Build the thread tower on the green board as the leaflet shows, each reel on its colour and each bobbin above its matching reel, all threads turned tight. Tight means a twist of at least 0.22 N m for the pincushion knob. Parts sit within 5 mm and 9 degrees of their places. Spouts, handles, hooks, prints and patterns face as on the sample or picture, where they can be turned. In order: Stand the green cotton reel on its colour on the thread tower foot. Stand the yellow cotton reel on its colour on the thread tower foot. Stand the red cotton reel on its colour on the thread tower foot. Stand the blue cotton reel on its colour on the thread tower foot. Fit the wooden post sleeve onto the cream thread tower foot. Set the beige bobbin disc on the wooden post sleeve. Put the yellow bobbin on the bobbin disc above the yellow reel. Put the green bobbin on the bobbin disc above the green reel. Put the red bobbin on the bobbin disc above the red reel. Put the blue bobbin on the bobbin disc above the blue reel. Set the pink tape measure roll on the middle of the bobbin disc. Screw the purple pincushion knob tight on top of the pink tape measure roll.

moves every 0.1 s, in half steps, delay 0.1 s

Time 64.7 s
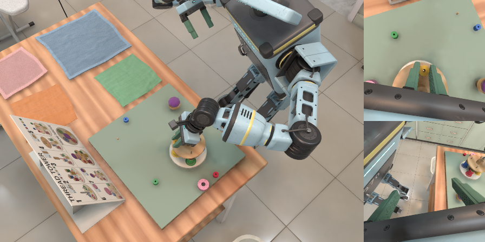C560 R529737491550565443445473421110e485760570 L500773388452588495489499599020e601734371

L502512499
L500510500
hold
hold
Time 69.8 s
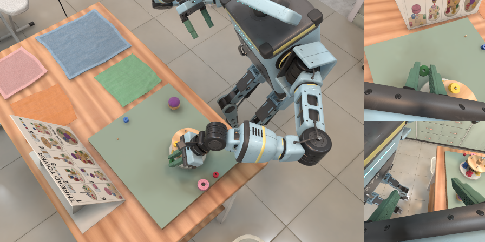C560 R529737491551565443445473421110e485760570 L501770371433574490486500599019e615739368

L556490534500490500500
L544500528
L531506520502498499500
L515508511
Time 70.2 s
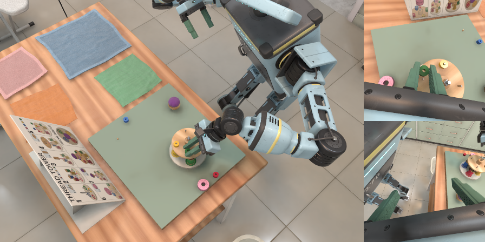C560 R529737491551565443445473421110e485760570 L513768378434574486479500598019e623740367

L505508504
hold
hold
L500502500
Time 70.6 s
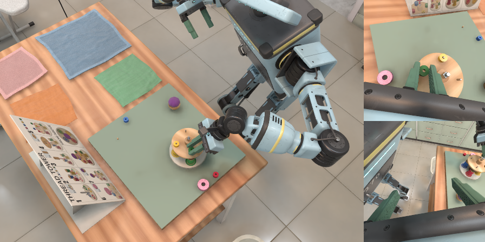C560 R529738491550565443445473421110e485760570 L514770379434574486479499598019e624740367

hold
hold
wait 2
L500502500
L500506500
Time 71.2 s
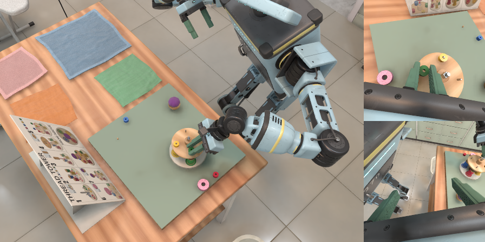C560 R529737491550565443445473421110e485760570 L514770379434574486479499598019e624740367

L500510500
L500512500
L500512500
L500512500
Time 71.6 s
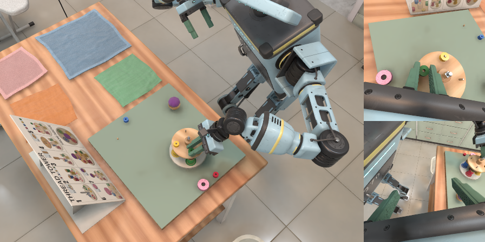C560 R529737491550565443445473421110e485760570 L514772379434574486479499598019e624741367

L500512500e500496500
L502512499
L500508500
hold
